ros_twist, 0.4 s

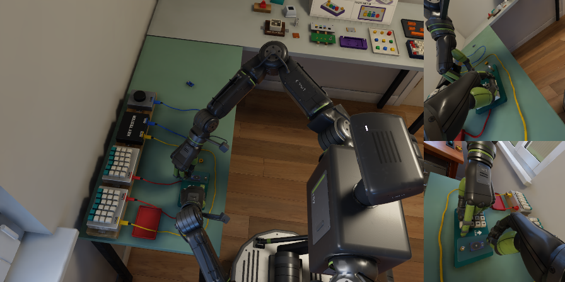R 492 -171 48, 0 5 -100, 61 79 4, 0, tips 24 44 122, 23 55 124, 6 58 124, -10 43 56, -22 42 51. L 438 -77 12, 1 -11 -99, -7 99 -11, 0, tips 33 -78 94, 28 -110 121, 6 -40 64, -10 -38 59, -22 -38 55. Base. Camera 379 390 1140, 3 -55 -84, -99 -12 4

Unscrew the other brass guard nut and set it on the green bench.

right_twist: {linear: {x: 0.002, y: -0.001, z: 0.001}, angular: {x: 0.01, y: -0.02, z: 0.93}}
right_gripper: {position: 0.000}
right_thumb: {thumb_x: -0.003, thumb_y: -0.019, thumb_z: 0.008}
right_index: {index_x: 0.001, index_y: 0.008, index_z: 0.004}
right_middle: {middle_x: 0.000, middle_y: 0.007, middle_z: 0.004}
right_ring: {ring_x: 0.000, ring_y: -0.001, ring_z: 0.003}
right_little: {little_x: -0.001, little_y: -0.003, little_z: 0.003}
left_twist: {linear: {x: 0.000, y: 0.000, z: 0.000}, angular: {x: 0.00, y: 0.00, z: 0.00}}
left_gripper: {position: 0.000}
left_thumb: {thumb_x: 0.000, thumb_y: 0.000, thumb_z: 0.000}
left_index: {index_x: 0.000, index_y: 0.000, index_z: 0.000}
left_middle: {middle_x: 0.000, middle_y: 0.000, middle_z: 0.000}
left_ring: {ring_x: 0.000, ring_y: 0.000, ring_z: 0.000}
left_little: {little_x: 0.000, little_y: 0.000, little_z: 0.000}
cmd_vel: {linear: {x: 0.000, y: 0.000}, angular: {z: 0.000}}
